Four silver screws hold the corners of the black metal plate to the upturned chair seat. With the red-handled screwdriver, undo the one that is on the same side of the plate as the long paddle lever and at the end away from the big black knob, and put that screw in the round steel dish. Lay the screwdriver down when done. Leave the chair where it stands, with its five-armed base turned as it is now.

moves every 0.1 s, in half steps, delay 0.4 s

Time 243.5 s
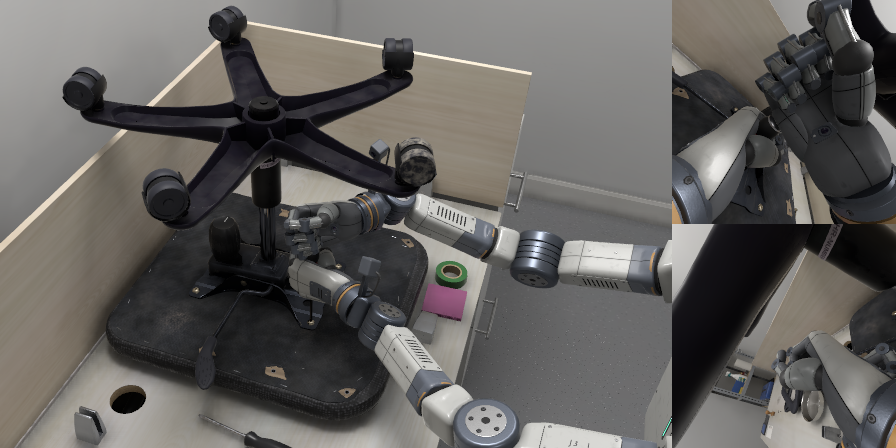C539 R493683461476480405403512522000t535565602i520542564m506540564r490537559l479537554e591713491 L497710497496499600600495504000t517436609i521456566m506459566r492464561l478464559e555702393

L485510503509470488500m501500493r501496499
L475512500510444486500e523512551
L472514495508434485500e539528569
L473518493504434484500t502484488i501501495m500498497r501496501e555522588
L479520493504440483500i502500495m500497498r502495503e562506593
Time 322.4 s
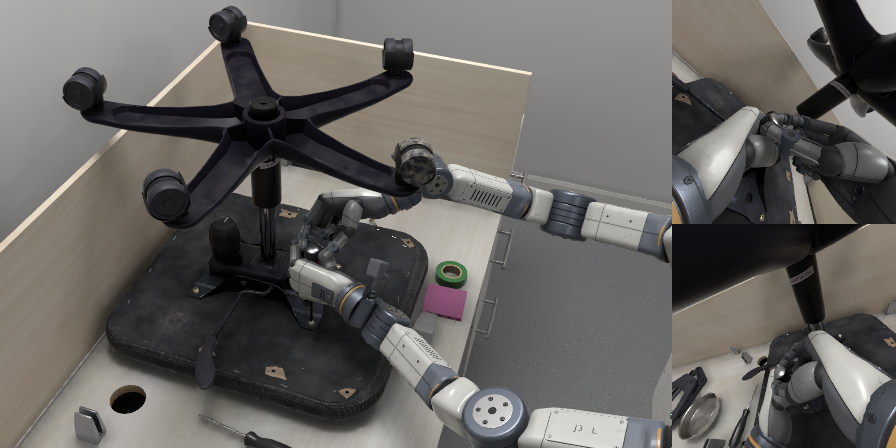C539 R499703480453553430417500556010t515529624i516565625m506543574r490540566l479539559e606701507 L496710497490498599599502510000t517435607i521456567m506459566r489467558l481471559e559701397

Rm500500497r500500497l500500498 Lm499501495
Rm500500497r500500497l500500498 Lt501484487i499502496m500501493
Lm500500493
Rm500500497r500501497l500501498 Li499503497m501500493
R500502500
R500504500
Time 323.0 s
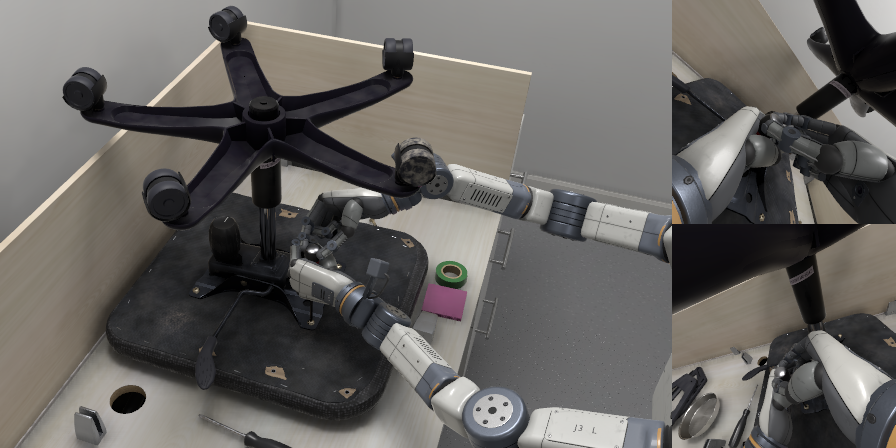C539 R499702480453553430417500556008t516531624i516564625m507543568r491540560l479539554e606701507 L496710497490498599599502510000t517434607i521455567m505459566r489467558l481471559e559701397

Rm500501498r499501499l500501499
Rt500515495i502484494
Rt500518494i502481493r499501499l500501499
Rt501521493i503479492m500501499r500502499
Rt501524491i504476490
Rt502526490i505474489
Rt501527489i504473488
hold
Ri505473488
R500508500
R500512500
R500518500500500498500
R498524500
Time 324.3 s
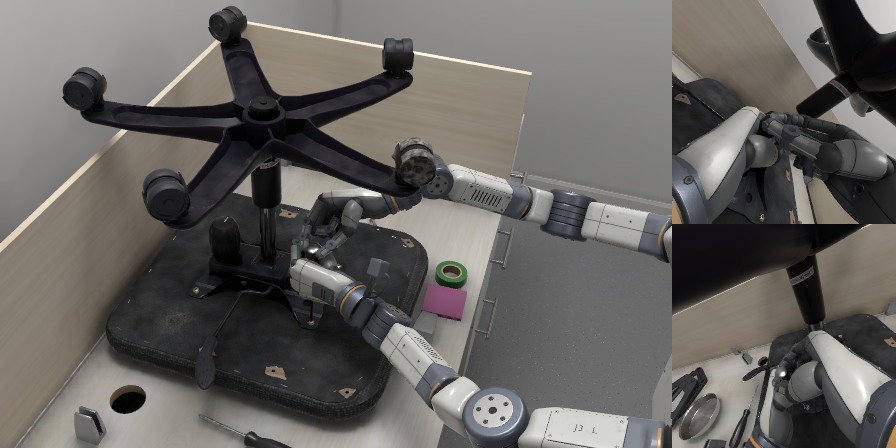C539 R499702480452553430417499556006t516532624i517562625m507545563r490543556l478541551e606701507 L496710497490498599599502510000t516434607i521455567m505459566r489467558l481471559e559701397

R499526498
hold
hold
hold
R497526503501486494500
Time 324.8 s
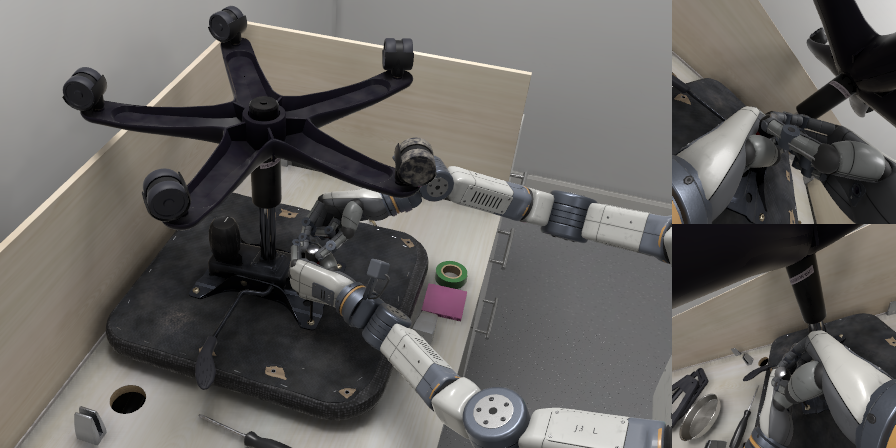C539 R499703480452552429417499556006t517532624i517562625m507545563r490543556l478541551e606702507 L496710497490498599599502510000t516434607i521455567m505459566r489467558l481471559e559701397

R495526503501474494500
R493526502503468495500
R496524501503468497500
R498524501501478496500t497528488i503476490
hold
hold
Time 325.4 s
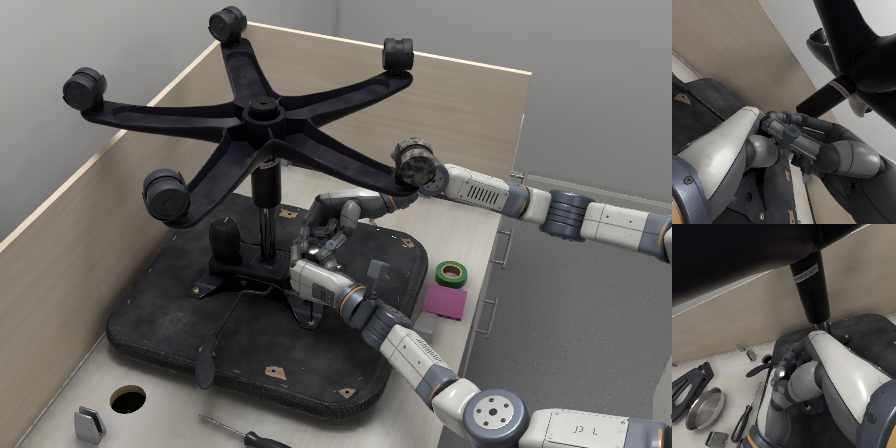C539 R498703480460552424411499546007t519531624i517561624m507545563r490543556l478541551e603700505 L497710497490497599599502510000t516434607i521455567m505459566r489467558l480471559e559701396

R500524498t496529487
L498508501
L496512501494498499500
L494516499490498500500
Rt495529488 L493518496487500501500
R500526498 L491520494487500503500
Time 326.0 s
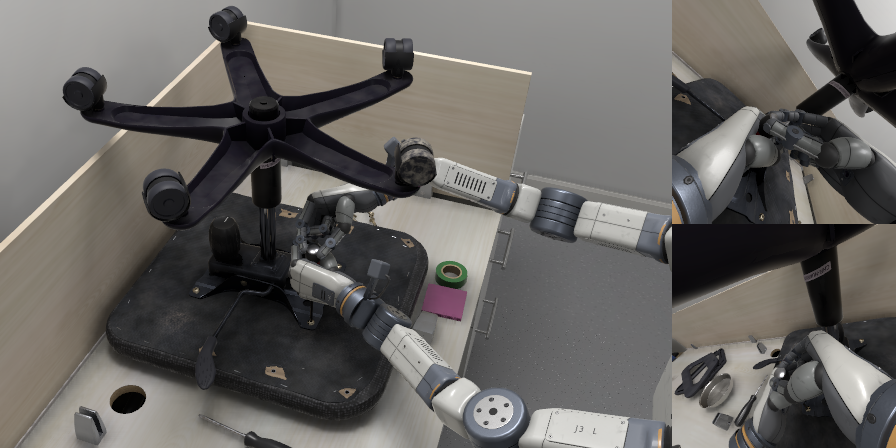C539 R498703480469552420406498535007t520530624i516560624m507545563r490543556l478541551e600699504 L496710497490498599599502510000t516434607i521455567m505459566r489467558l480471559e560701397

L488524491485498503500t503485488i500503497m500501497
L486526488485498504500m500501495r499499496
R501528496 L485526486485500504500m500500494
L483526484485500504500i500504498m500500493r498498495
Rt494528488i504475489 L482526481484500506500r498498495
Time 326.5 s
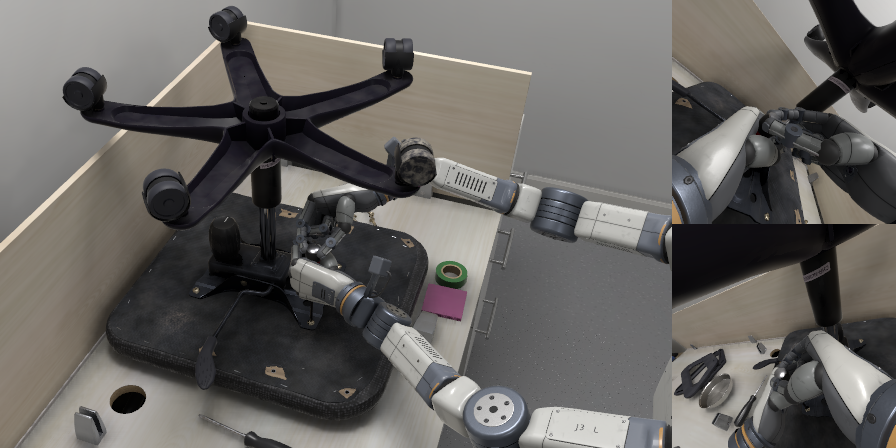C539 R498703480469552420406498535007t519531624i516560624m507545563r490543556l478541551e600699504 L497711497490503599599505510000t517434607i521455567m505459566r489467559l481471560e559701396

R499530496 L482526479484500506500m499500493r498498494
hold
L482522479i499502497m499499496
Li498502497m498500494
Lt501484488m498500493
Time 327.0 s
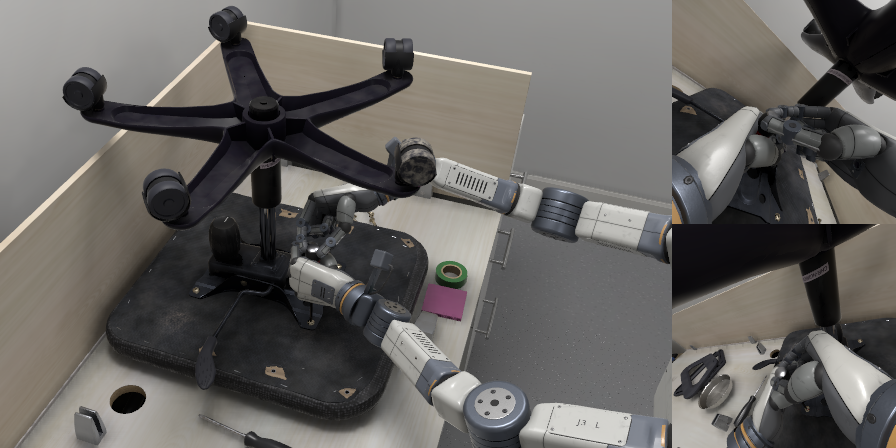C539 R498703481468551420407498536007t519532624i517561624m507545563r490543556l478541551e600699504 L496713497488513599599510510000t518435608i522456567m506460567r489469558l481472560e558698397

L482522479492502506500t500484487i497502497m497500493
R499528496503496495500 L483522477490502508500
R499530496503494495500 L483526475486502507500i499503497
R497532495503492497500 L482526473484502506500
R497534495503492497500 L482528473484502508500
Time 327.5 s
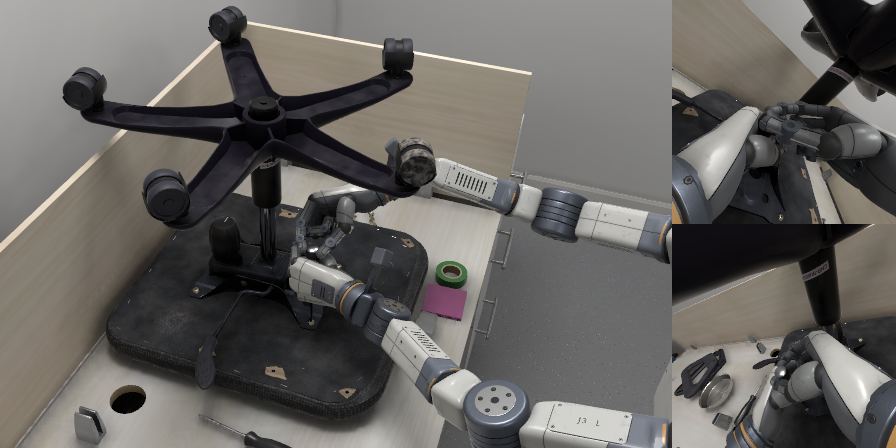C539 R498703480469551420406499535006t519532624i519562625m507545563r490543556l478541551e600699503 L496713497488515598599510511000t517435608i520455567m505460568r489470558l481472561e558698397

Rt499527489 L480526472
Lt503485487i501503496m502500493
Li502503497m503500493
hold
R499532498504494493500 L478524474486494507500m502500493
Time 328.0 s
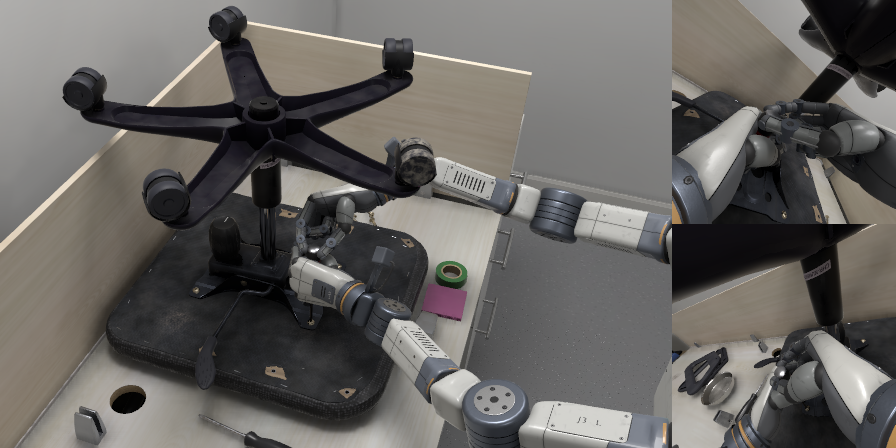C539 R499703480471551419405498533006t521532624i520561624m507545563r490543556l478541551e599699503 L496714497489518598599511509000t516435608i520455567m504460569r489470558l481472562e557697395

R497532497504486493500 L468524472485472509500m501500493e501502502
R495532497503480495500 L459524467485448509500i498503497m499500492e516516527
R495532497501474494500 L454526462484434506500e535526552
R493532494503474495500 L455528458480432505500e547516569
R497532489503482495500 L465530458478452505500i499502496m499498496
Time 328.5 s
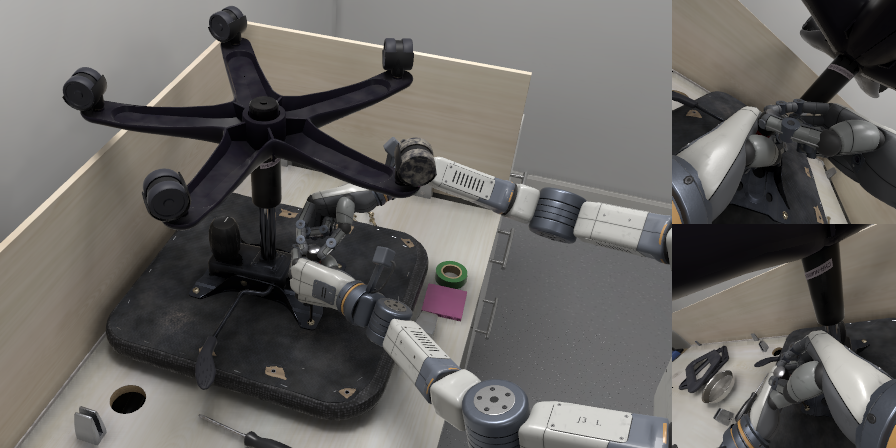C539 R498703480474552418404498529007t522531624i520560624m507545563r490543556l478541551e598697502 L495714496481518597598511517000t518434607i522455567m507461569r490470557l482472563e558697397

L475528461480474507500i500501496m499498496
L476528463t501484487i500500495
Lm499499495
Lm499499494
R498532491503496495500 L478530466476488504500t500484487i499500495
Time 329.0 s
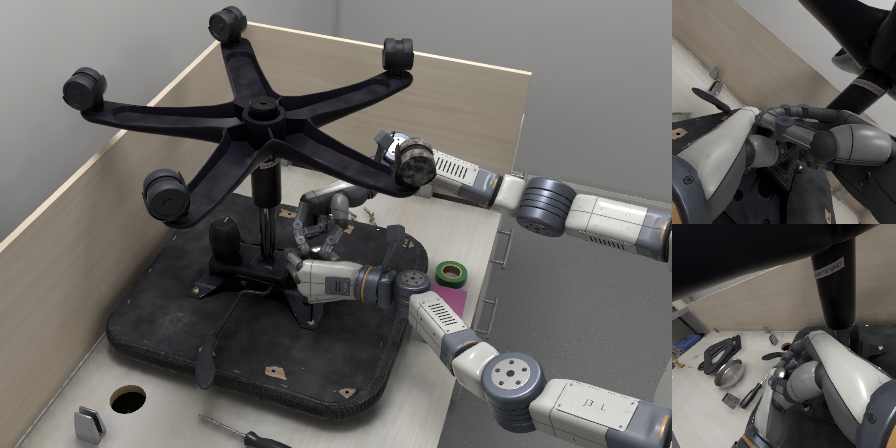C539 R498703481486551415401498515006t523531624i520559623m507545563r490543556l478541551e591690496 L490714495448518584586509551000t517435608i521457567m506463568r489471555l481473563e566699409

R498530491503494495500 L474530463476478504500
L471532460476468504500
R500530492503494495500 L475532461476472504500
hold
hold
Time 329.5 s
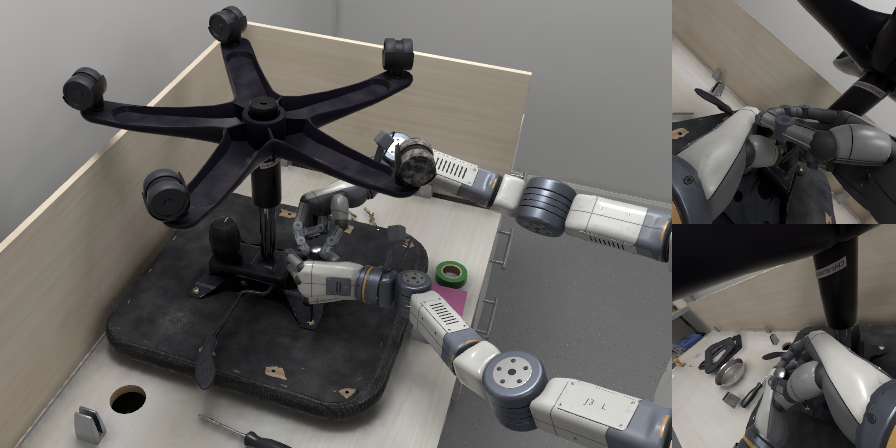C539 R498703481487552415401498514006t523531624i520559623m507545563r490543556l478541551e591689496 L490714494447518583585510553000t516435608i521456567m505463568r489471555l481473563e567699410

R498530491 L478532464
R498530491
L478530466479492503500
R498530493501504494500 L482528473485502503500
R497530495501508494500 L486524480491514504500
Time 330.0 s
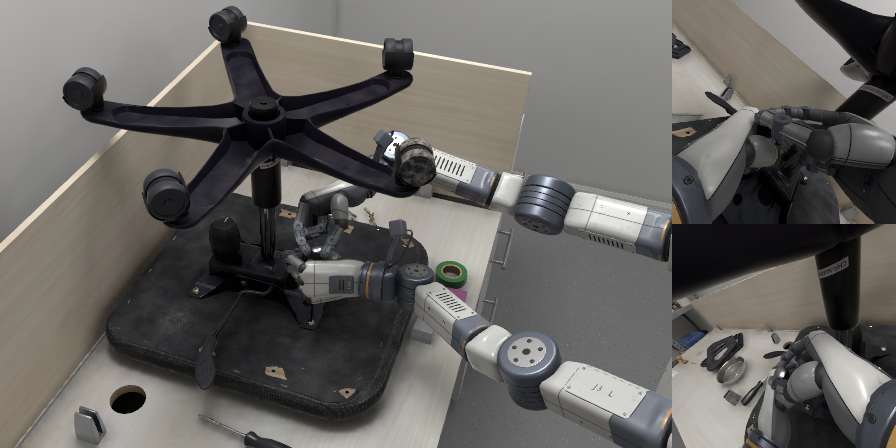C539 R499703481488552415401498512006t522531624i520559623m507545563r490543556l478541551e589687495 L489714493439518577579510560000t517435608i521456567m505463568r489471555l481472563e572697417

R499530498503508495500 L492518490497522505500
R499530498503508495500 L495514495503524505500
R500528500503508495500 L498510500507526504500t504485488i500502496m501498497
R502528500503508495500 L501506502512528503500i501502496m502498496
R502528500501508494500 L507504504512530503500m503499495
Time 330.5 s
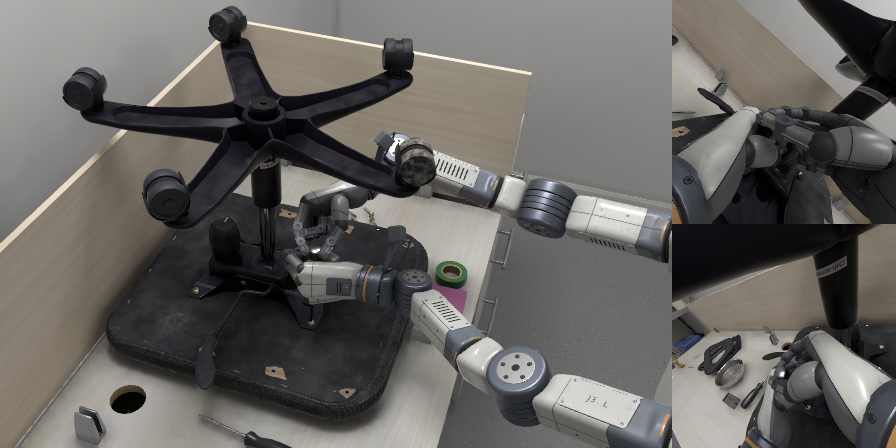C539 R498703480485551416401498516005t522532624i520559623m507545563r490543556l478541551e591690497 L489713494446514583584508553000t516435608i521456567m505463568r489471555l480472563e568699412

R502526500501508494500 L511502507512534501500i501503497m503499494
R502526500501506496500 L511500505510538500500m503500493
R504526501503504497500 L513500505506540499500t502485488m501500493
L512502503504538499500
R502524499501500494500 L512502501502534499500t501485488i498503497m497499496
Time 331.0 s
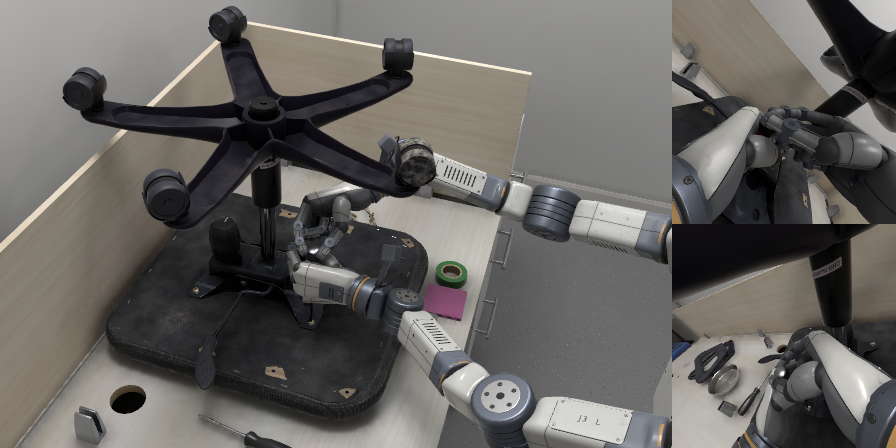C539 R498703480478552417403499525005t522533624i520560624m507545563r490543556l478541551e595695500 L493712496468504594595505532000t518435608i521455567m506461567r488469553l480471560e563701403

L511504498499530498500t500484487m497499494
R503522497t497523490i500473488 Li497504498m497500493l503500498
R503518495 L505506495499510498500t500484487m498500493l503499496
R504512493 L502506492500500500500m500500493
R504508493 L500508492500496500500i499505499m502500493l503499496
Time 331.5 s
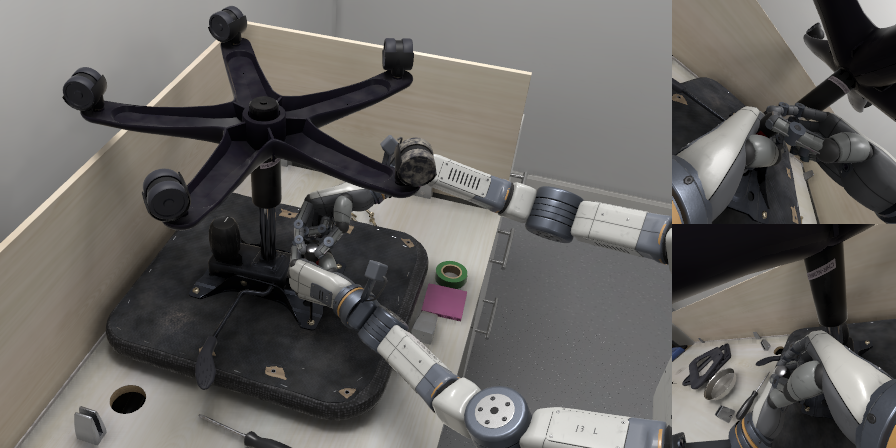C539 R498703480475552418404498529004t522535623i520562625m507545563r490543556l478541551e597697502 L497711498495499600600504505000t517435607i521455567m505459567r488468553l480471560e560702398

R503508495
L504508491500506498500
R501510494
hold
Lt504485488i501502496m501502495
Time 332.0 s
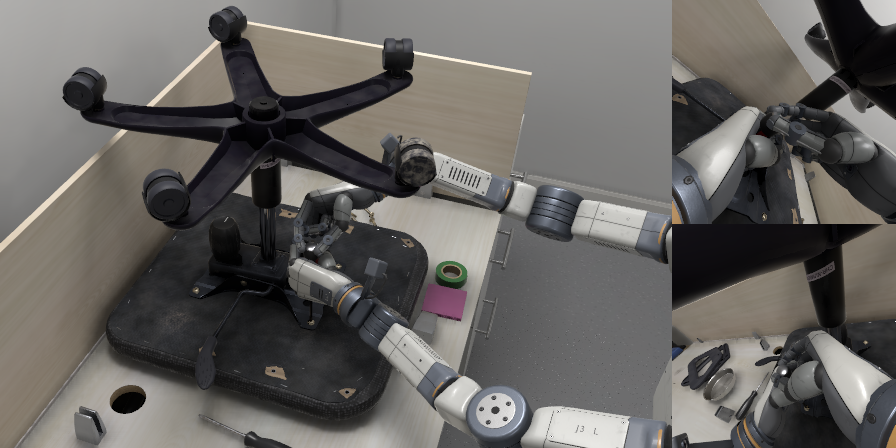C539 R498703481475552419404499529002t520537623i518564625m507545563r490543556l478541551e597696502 L496711498491500600600504509000t516434607i520456568m505458567r489468553l480471558e561702399

R501508496t499515494i500481493 Li502501495m501502494
R501504496t500504499i500495499 L502510492500502500500m501501494
R500500498t500499500i501502500 L500512492500498500500t503485488i502501495m501500493e494498490
Rt500496500i502504500e501492504 L500514492500498498500i501502496e494494492
R500500502t500495500i501504500 L499516494t502485488i500502496m500500493
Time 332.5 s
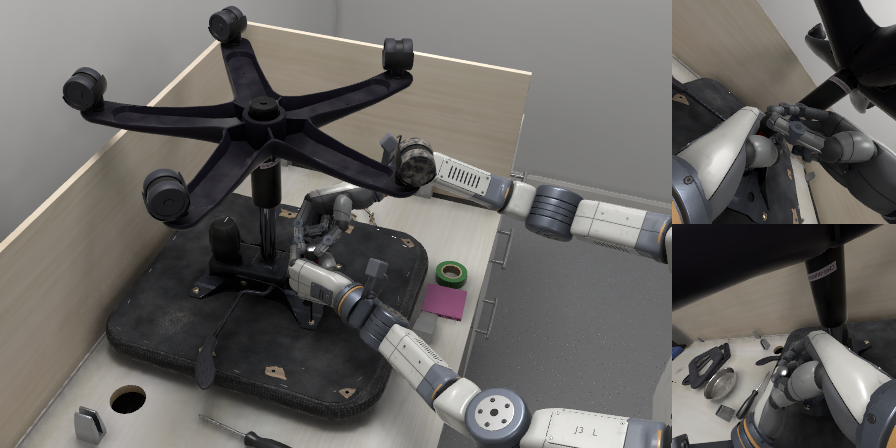C539 R498703480475552418404499529003t520537623i518563625m507545563r490543556l478541551e597696502 L496711498491500600600504509000t517435608i521455568m505459567r489468553l480471558e561703398

hold
R500500500500504500500t500498500
R502502500500514500500 L503516495500502498500
R502504500500522500500t498495501i499500500m500499504r500498502l500499501
R502504499500526500500
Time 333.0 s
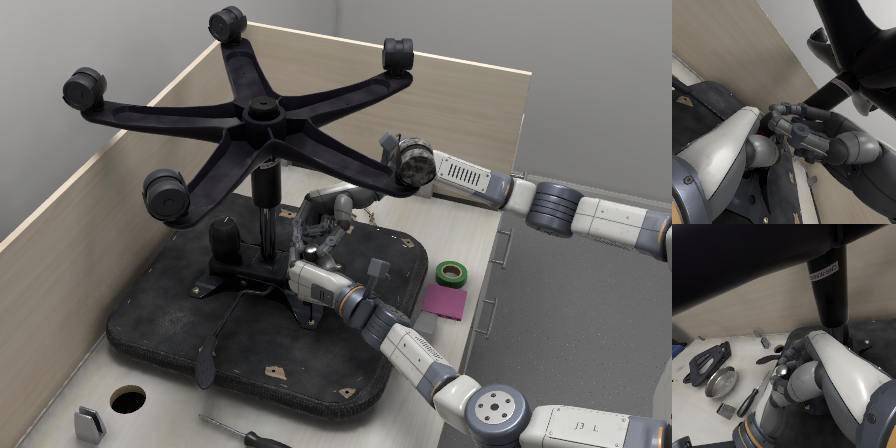C539 R498702480477553418404500528009t520532623i519568625m507545563r490543556l478541551e597695502 L496711497488500599599504512000t517434607i522455567m506459567r489468553l480471558e560701398

R503504497500528500500r500499502l500499501
R502504499500526500500l500500502
R502504499500522500500r500500501
R500504500498514500500i499499500r500500501
R500504500498506500500
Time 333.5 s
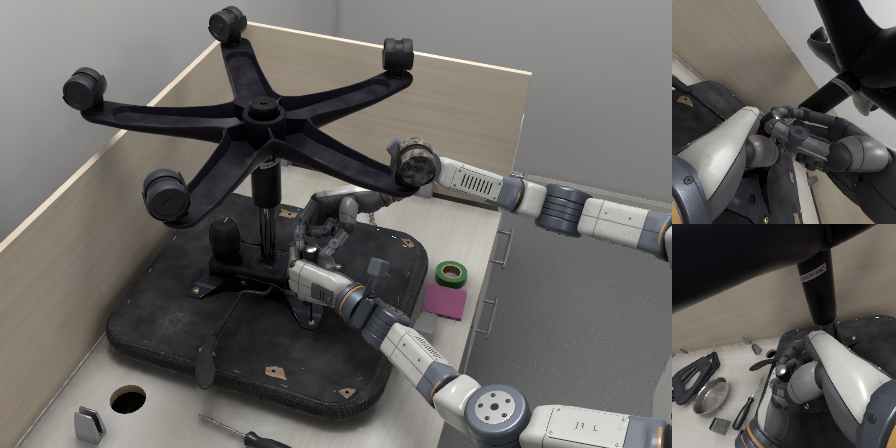C539 R499703480463553424410500544014t519527624i518569625m507544566r490541558l478541552e602698506 L496711497488500599599504512000t517434607i522455567m506459567r489468553l480471558e560701398

Ri499498500l501500500
hold
Ri500497500
hold
R498504501t497503501i498500500m499499508r500499507l500498506
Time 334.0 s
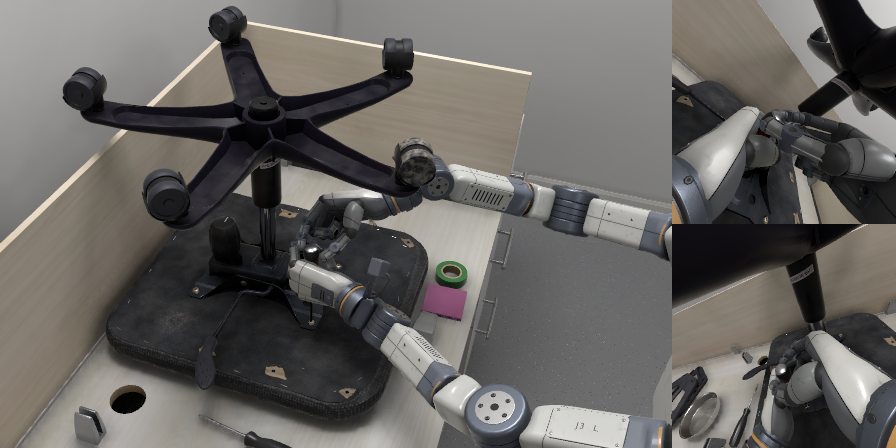C539 R499703480453553429417500556016t518526624i517570626m507544566r490541559l478541554e606700508 L496711497488500599599504512000t517434607i522455567m506459567r489468553l480471558e560701398

R493504502
R493504504t497504500
R495502503t499505500
Rt500505500
Rt500502500
Rt500505498i500492498m500501500
R498502501t501515494i502482495m500500497r500500497l501501498
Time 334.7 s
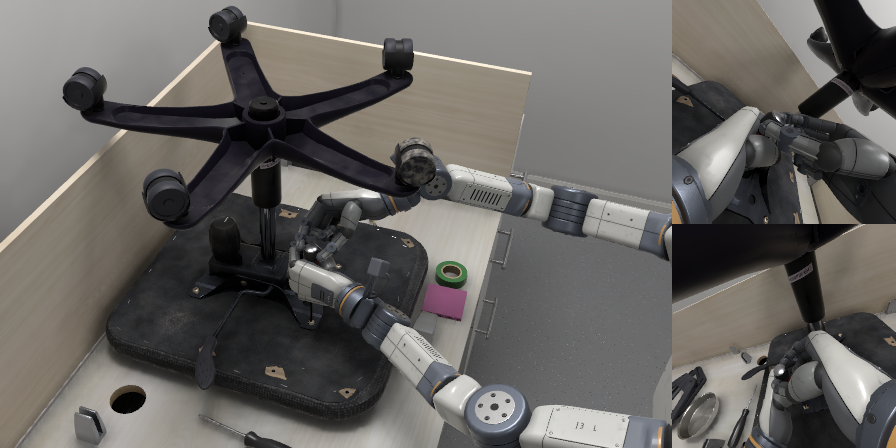C539 R498703481453553429417500556012t515530625i515570626m506543574r490540566l478539559e606700508 L496711497488500599599504512000t517434607i522455567m506459567r489468553l480471558e560701398

Rt503525490i504473491
Rt504529487i505471489m500500497r500500497l501501497
Rm500500497r500500497l501500497
Rt504529488m500500497r500500497
Rm500500497r500500497l500500498 L502516492500502498500
R498504501500498500500m500500497r500500497l500500498 L500518490496502501500
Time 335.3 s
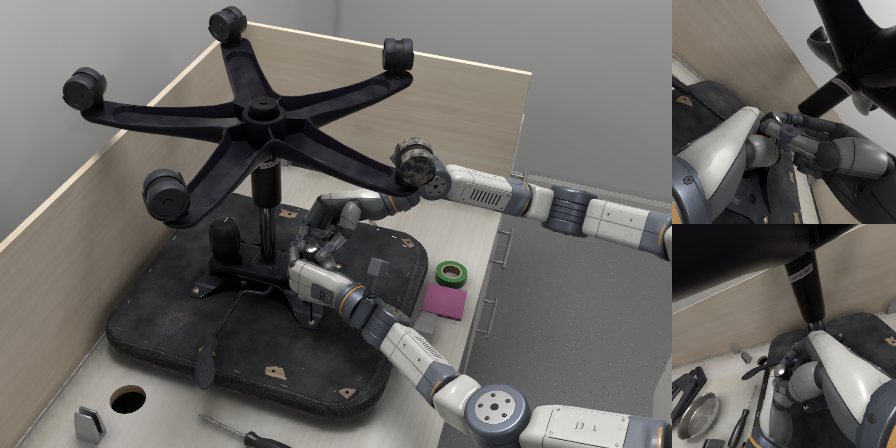C539 R498703480453553429417500556006t515533624i515565625m506543571r490540563l479540557e606700508 L496711497488500599599504512000t517434607i522455567m506459567r489468553l480471558e560701398

R498508501 L498520489491502502500
R498510501500496498500t503529487m500500497r500501497l500501498 L497522487489502502500
R498512500500496498500 L497524485489504503500
R498514500500496498500 L494524484488504505500i498503497m499501495
R498518500500496498500m500501498r499501499l500501499 L492524482486502505500t501485488m499501493
R499520498500494498500 L490526481485502504500i497503498m498500493
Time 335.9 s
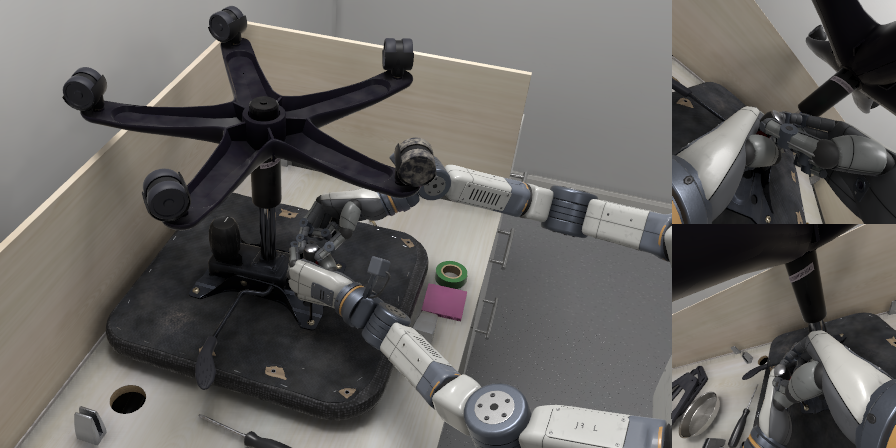C539 R498704480453552429416500555006t516533624i516565625m506543567r490540559l479540554e606700508 L496712497488503599599505511000t517434607i522455567m506459567r489468553l480471558e560701398

R497522497500494498500 L491526479484502506500t500484488
R497524497501494496500t501528488m500501499r500501499l500501499 L489528477484504506500t500484487i498503498m497500493
L488528474484504508500
R496522499501496494500 L486528474481504510500
R496522499501494496500 L484528473484504508500
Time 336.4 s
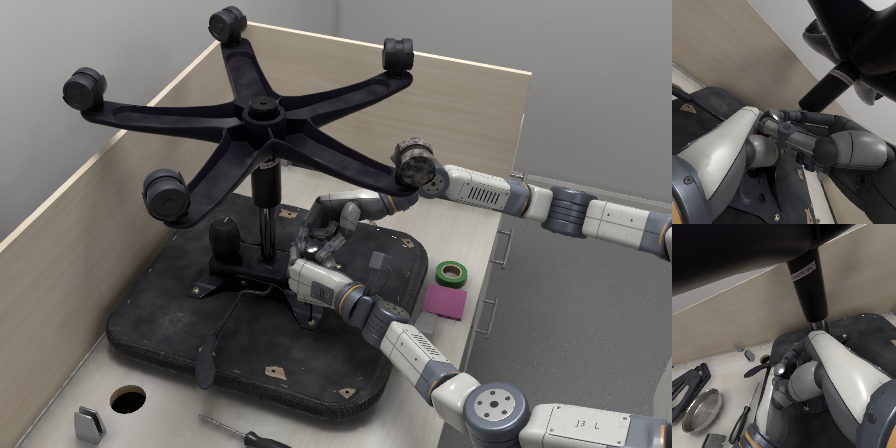C539 R498704480456552427414499551006t517533624i516565625m506544563r490542557l478541552e605700508 L496713497489511599599508510000t517434608i521455567m506459569r489469555l480471559e559699397

L484528471485504509500t503485487i502502496m502500492
L484526471
L484526473488506507500t503485487m503500492
L484524473
Lt502485488
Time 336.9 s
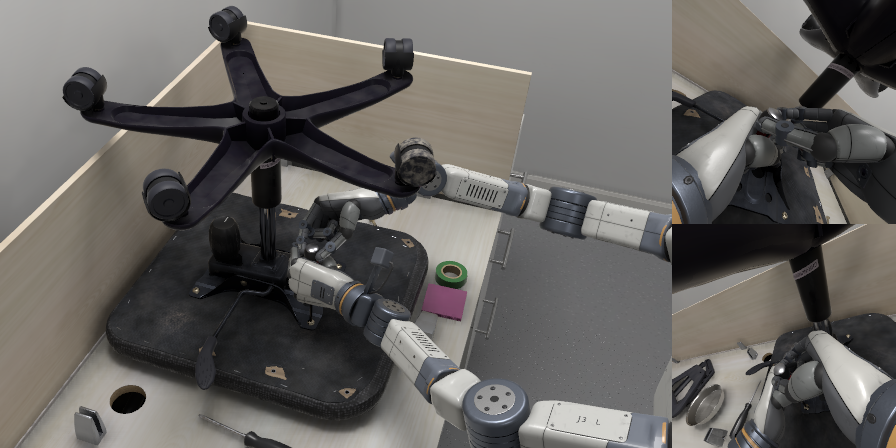C539 R499704480459552425412499547006t518534624i516565625m506545562r490542556l478542551e605700507 L496714497488517598599511510000t516435608i520455568m504460570r489470556l481472561e558697396

R496524499501498494500 L482524473490498508500i498503497m500500493
R494526499501488494500t499528488r500501500 L472524471490476508500
R492528500503478495500 L465526467488456507500
R492528500503470495500 L463528464488446507500e524522535
R491524502503466497500 L462528460488444507500e538530546
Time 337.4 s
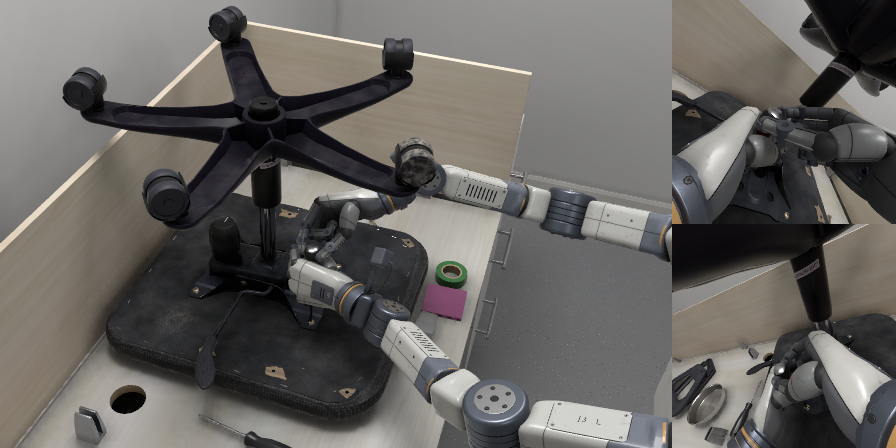C539 R499704480459551425412498547006t518534624i516565625m506545562r490542556l478542551e604700507 L496715497488518598599511510000t518434608i522455567m507460570r490470557l482472561e557697396

R494522501501468496500t497528488i504476490 L465528458486448507500m498500493e544520554
R492522498501470496500 L467530457484452506500t501484487i500502496m497500493e551504562
R496520493503476497500 L474530455483462504500e540500549
Lt501484487m498500493
L482530463483486504500t501484487i500501496
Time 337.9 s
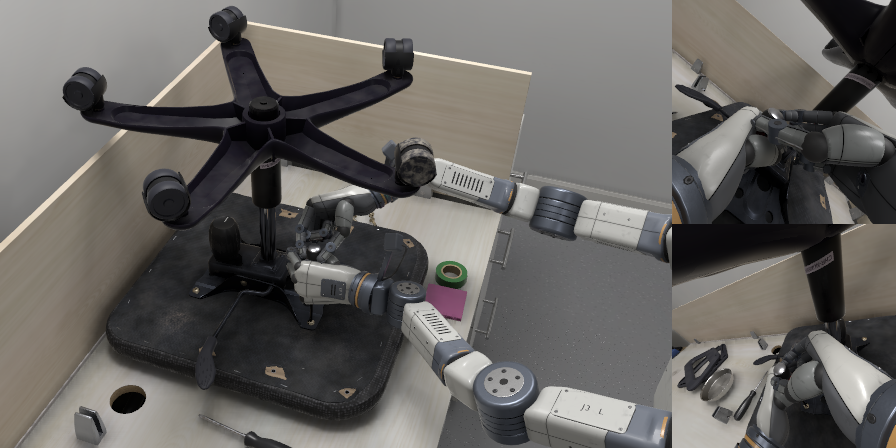C539 R498705480478552418403499525006t519533624i516562624m506545562r490543556l478542551e595695500 L490715495453518586588511546000t517435608i521456567m506461569r490470554l481473560e566699410

Lt500484487m500500493
Rt496528488i504477490
R496520499503502497500 L485530470483496502500
R496520501503508497500 L489524479491506504500
R496516501500512498500 L491520485497516503500
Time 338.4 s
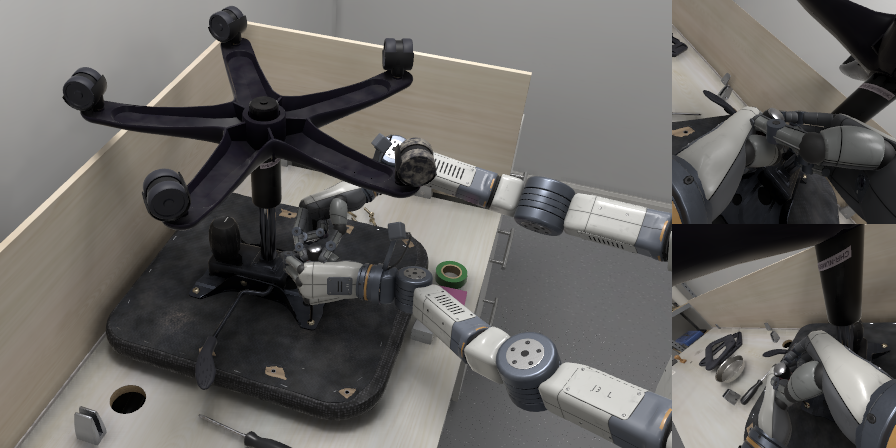C539 R499705480489552415401499513006t519533624i516562624m506545562r490543556l478542551e590688495 L488715494440517578580510559000t516434608i521456567m504462569r490470554l481472560e572697417

R500514502500514498500t493528488i497478491 L496518491503522505500
R500512502502514499500 L501514496507524504500t504485488i499503497m502499495
R501510504502512500500t494528487i498477490 L504510499512526503500m503500493
R501510506500510498500 L508508502514528501500m503500493
R501508506500506498500t498527488i503475489 L510508500515528499500t503485488m503500493
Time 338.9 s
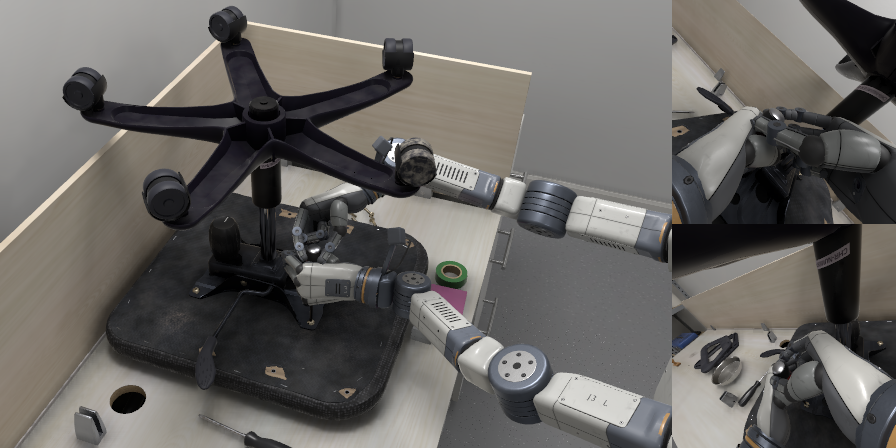C539 R498706480485552416402500517005t521533624i523562624m506545562r490543556l478542551e592692498 L489714494446514583584509553000t516434608i521455567m504462568r489470553l481472558e568699412

R501506506500504498500 L511508498513524499500i500504498
R501502506 L509508498508518500500m501500493
R500500508 L505510497506512499500
L503510495
R499500506
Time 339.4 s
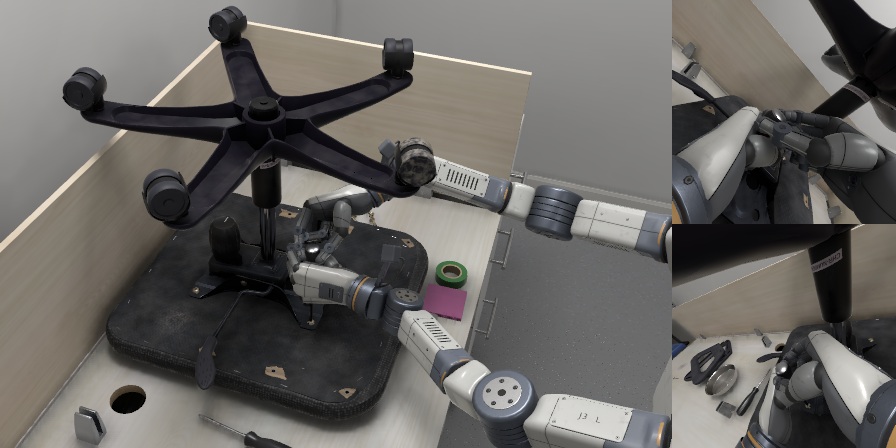C539 R498705479477552418404500526004t516535623i516563625m506545562r490543556l478542551e597696502 L492713496466504594594505534000t517435608i521455567m506460568r489468553l480471557e563702403

hold
hold
Rt499514495i502487495
R500498508t500501500i500499500
R500496508t500498500i500502500
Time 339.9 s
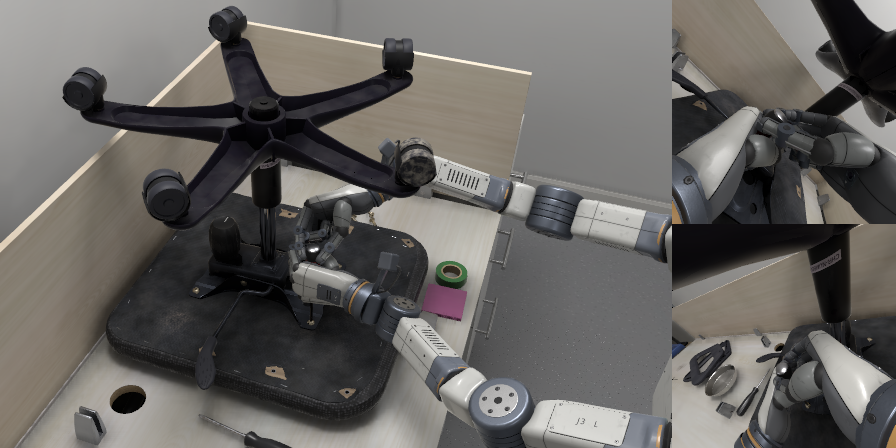C539 R498705479477552418404500527004t515535623i516563625m506545562r490543556l478542551e598696502 L494712497473501596596505527000t517435608i521455568m506459567r489468553l480471557e562702401

R500494508502502500500t500496500i500504500
R501494506502510500500t500492499i500506500m500500502r500499502l500499501
R501494502500520500500t500492500i500507501m500499506r500500504l501498504
R502496499500524500500t500492500i500504501r500499504l500499503e530506528
R503496497500526500500t500497500i499500500m500500506r500497504l501498505
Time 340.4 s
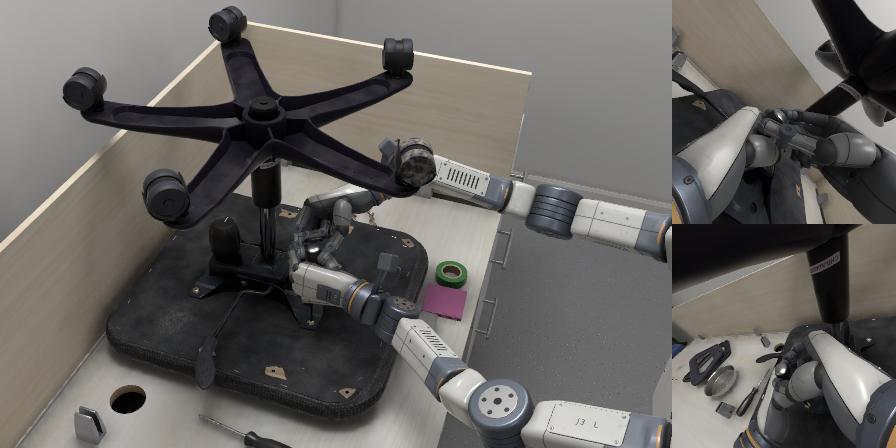C539 R498704480477553418404500527009t515531624i515565625m506545562r490543556l478542551e597696502 L494712497473501596596504527000t517435608i521455568m506459567r489468553l480471557e562702401

R503496497500526500500i500498500m500500506r500497504l500500503
R503498497498522500500t500502501m500500502r500498504l500500503
R502500499498516500500t500501501i500499500m500500502r500500502l500500502
R502500500498512500500m500500502r500500502
Rr500500502
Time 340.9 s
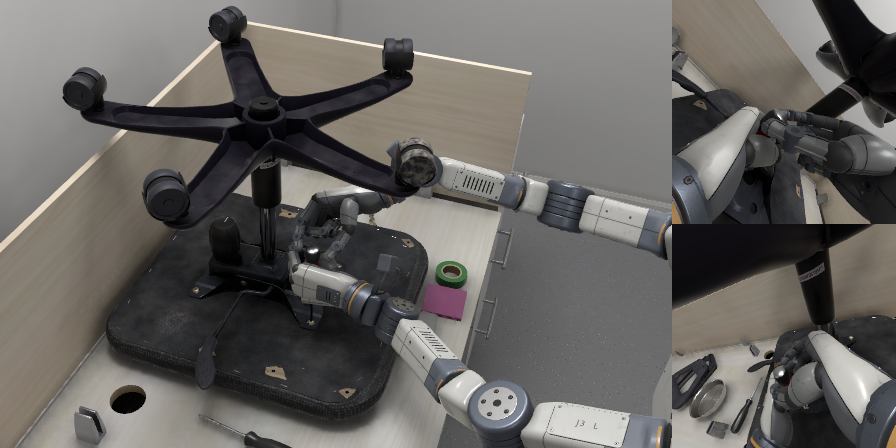C539 R499703480459554426412500548020t515522624i515571625m506544570r490540562l478540556e605697508 L494712496473501596596504527000t517435608i521455568m506459567r489468553l480471557e562702400

R498500500500502500500m500500502l500500501
hold
Rm500500501r500501501
Rl501499501
hold
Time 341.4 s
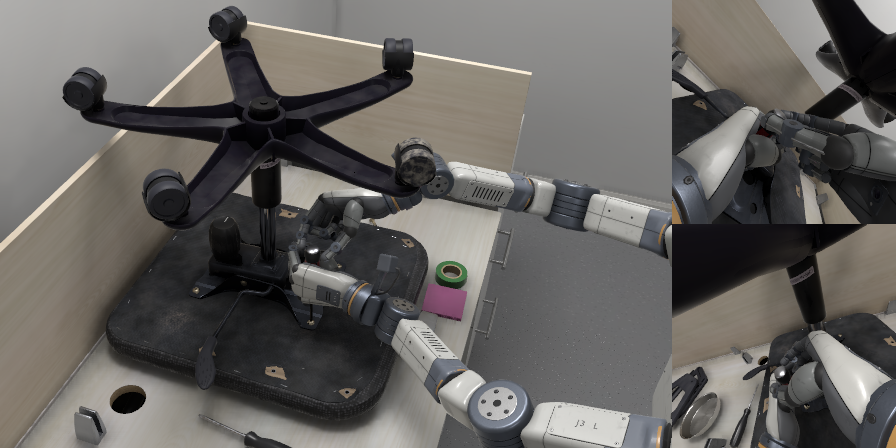C539 R499702480453553430417500556019t515523625i515570625m506544573r490540565l478540558e606698510 L494712496473501596596504527000t517435608i521455568m506459567r489468553l480471557e562702400

R498502501
R498504501
hold
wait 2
Rt500506500i500495500
R500502502
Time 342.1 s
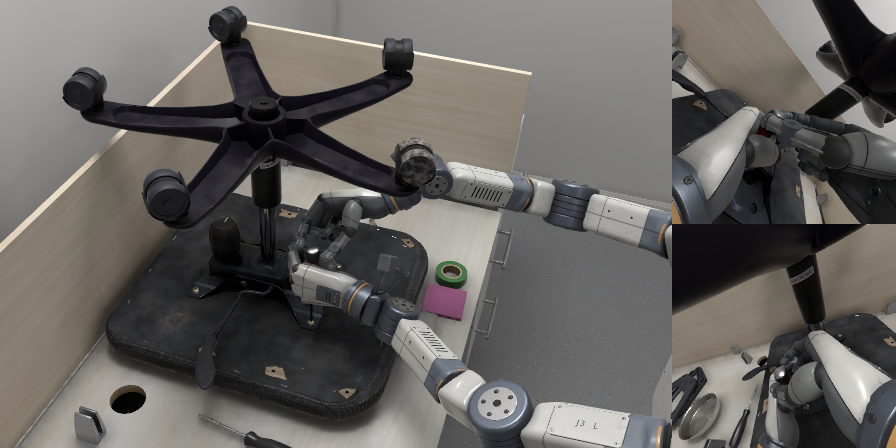C539 R498703480453553430417500556019t515523625i515570625m506544574r490540566l479539560e606698509 L494712496473501596596504527000t517435608i521455568m506459567r489468553l480471557e562702400

Rt500506500i500495500
Rt500505500
Rt500501500i500499500
Rt500509497i501490497m500500499r500500499l500500499
Rt501517494i503482494m500500497r500500497l500500497
Rt502523492i504477492l501500497
R500502502m500500497r500500497
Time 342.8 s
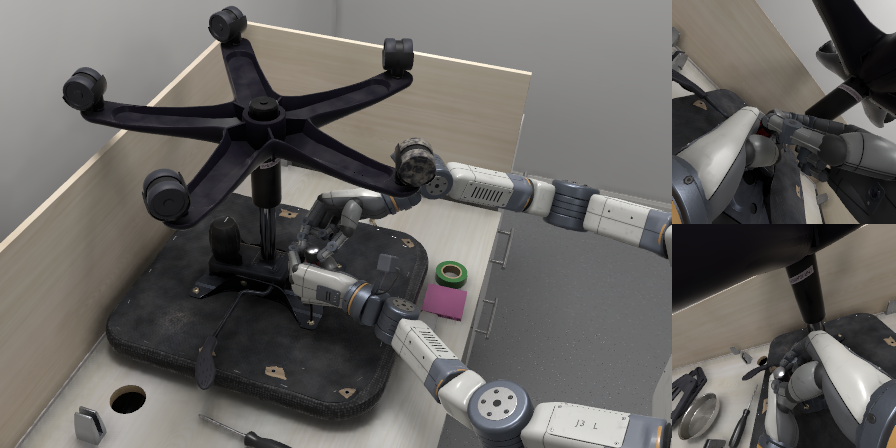C539 R499703480453553430417500556010t515530624i515566625m506544574r490540566l479539559e606698510 L494712496473501596596504526000t517435608i521455568m506459567r489468553l480471557e562702400

R500504502t501514496i501486496m500500497r500500497l501501497
Rt502515495i500486495m500500497
R500506502t502519494i501483494m500500497r500500497
R500512502t503522492i502480492m500500497r500500497l500500498
R500518500t503524491i503477491m500500497l500500498 L501510496
R498524500t504527489i504474489m500500497r499501497l500500498 L500504498500504498500
R498528501t504528488i505473488m500500497l500501498 L502498499502508499500e491492487
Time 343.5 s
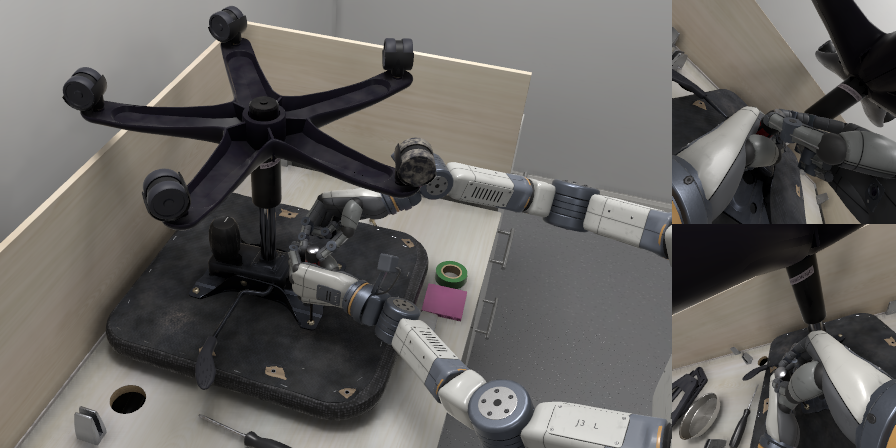C539 R499702480453553429417500556007t515531624i516563625m506544568r491540561l479540555e606698509 L494712497474501596596504526000t517435608i521455568m506459567r489468553l480471557e562702401

R500530502m500501498 L506492501503516497500
R500530502i505474489m500501498r500501499l500501499 L510488502503524497500
L512486503500530498500
L510486502499530498500
Rt497529488r500501499l500501500 L509486504499526498500
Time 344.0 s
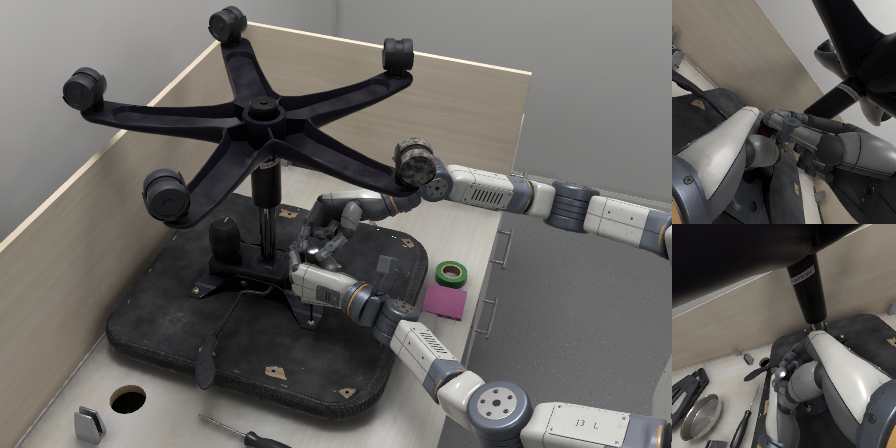C539 R498703480452551429417499555007t516531624i516562625m507544564r490541557l479540552e607699509 L494712496477500597597504523000t517435608i521455568m506459568r489468553l480471557e561702400

R501526502 L507488504496524499500
L501490502496522501500t502485488i499502496m498500495l503499498
Rt493529488r500501499 L501490502496522501500t501484487m497500493
L501488502496520501500t501484487
L498490500t501484487i500502496
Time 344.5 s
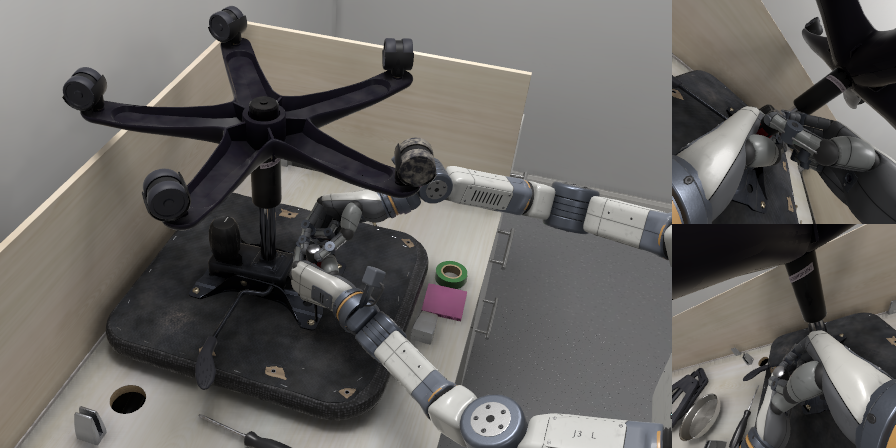C539 R498704480452551429417499556007t523530624i516560624m507545562r490542556l478542551e607699509 L499711497502497600600502498000t517435608i521456568m506460567r489468552l480471557e559702394

L494494499493498502500m501500493
Rt491528488i505475489 L490496500493484502500m502500493
L488498499494482501500
hold
hold
